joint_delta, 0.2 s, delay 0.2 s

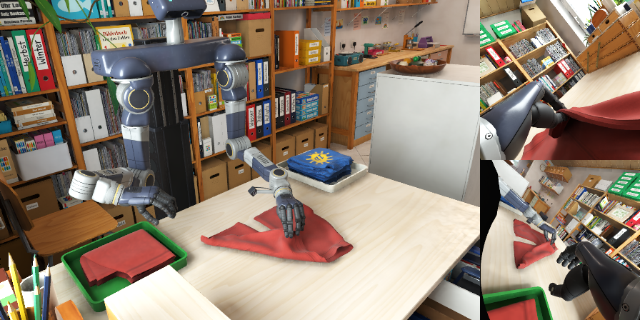R joints 106 9 -47 104 78 -115 -79, 319 -299 163, 28 38 -88, 53 71 47, 45, tips 15 17 124, 21 77 125, 4 77 125, -13 77 121, -28 80 109. L joints 3 5 -18 75 89 -22 -92, 546 -4 59, 54 -40 -74, -58 46 -67, 0, tips 15 -38 126, 22 -49 125, 9 -50 127, -13 -47 121, -28 -49 110. Torso joints 592. Base. Camera 1174 -756 717, -69 62 -38, 68 73 -5

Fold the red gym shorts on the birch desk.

R500500500500500500500501t500500500i500501500m500501500r500500500l500500500 L501574483528208392783500t505461481i497519491m496512493r500500500l500500500 B500500500
